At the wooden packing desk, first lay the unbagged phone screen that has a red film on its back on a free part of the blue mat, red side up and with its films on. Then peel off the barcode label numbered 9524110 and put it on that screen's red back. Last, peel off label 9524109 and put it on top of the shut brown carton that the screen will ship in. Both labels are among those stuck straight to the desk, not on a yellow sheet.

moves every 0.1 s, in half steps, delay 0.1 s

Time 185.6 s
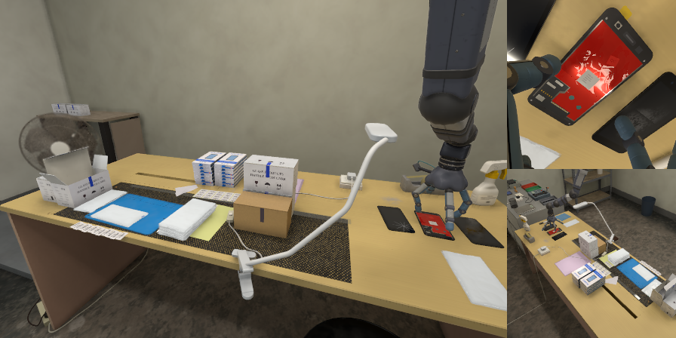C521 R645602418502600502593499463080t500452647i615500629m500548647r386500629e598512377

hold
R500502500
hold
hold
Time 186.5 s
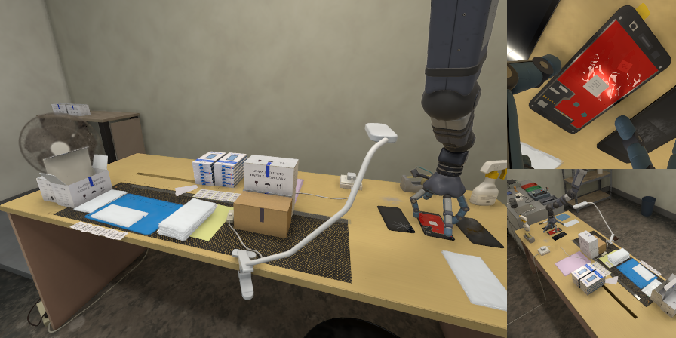C521 R645606418500600500593500464080t500452647i615500629m500548647r386500629e601511379

R502510500
R500510500
R500510500
R498508500
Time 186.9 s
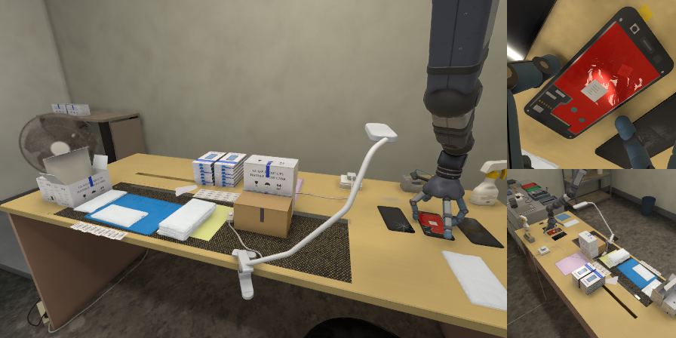C521 R645608417500600500594500465080t500452647i615500629m500548647r386500629e602510380

R500506500
R500506500
R500508500
R500508500
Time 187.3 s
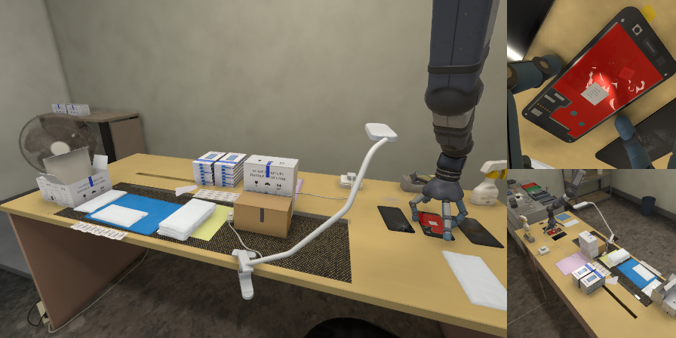C521 R645609418500600500594500465080t500452647i615500629m500548646r386500629e603509381

R500500500
hold
Rm501502501
hold
hold
